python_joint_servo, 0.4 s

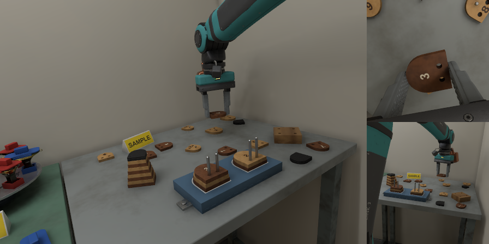R joints -14 13 92 0 75 9, 765 170 87, 1 0 -100, -8 100 0, 55. Camera 93 328 263, 96 -7 -28, -10 -99 -11
arm.servo_j([-0.238, 0.226, 1.600, -0.004, 1.303, 0.160])
arm.gripper.move(0.055)

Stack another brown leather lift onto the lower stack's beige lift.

arm.servo_j([-0.266, 0.093, 1.748, -0.004, 1.294, -0.586])
arm.gripper.move(0.044)
